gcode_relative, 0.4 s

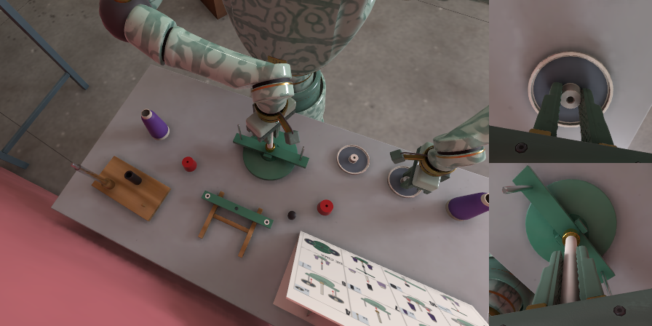R 403 81 129, 0 1 -100, 91 -42 -1, 15. L 337 455 18, 0 -1 -100, -100 1 0, 20. Base. Camera 701 192 748, -31 -22 -93, -41 91 -8

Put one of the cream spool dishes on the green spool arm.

T1 G91 G1 X-0.2 Y0.6 Z-0.7 A-1.5 B0.9 C-48.4 S0.3
T2 G91 G1 X0.0 Y0.0 Z0.0 A0.0 B0.0 C0.0 S11.0
